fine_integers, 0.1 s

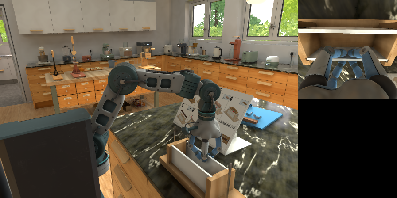R -246 -500 97, -1 0 -100, 69 -72 -1, 11, tips 0 -16 156, 15 0 156, 0 15 155, -15 0 156. Base. Camera -712 -1 553, 83 -47 -32, -50 -86 -3
-24604,-49983,9718,-29100,-11721,209,1133,0,-1561,15576,1509,0,15585,0,1472,15548,-1453,0,15577,0,0,0

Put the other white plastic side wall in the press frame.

-24608,-49979,9655,-29095,-11717,212,1824,0,-2002,15588,1949,0,15603,0,1914,15560,-1893,0,15591,3,0,-1
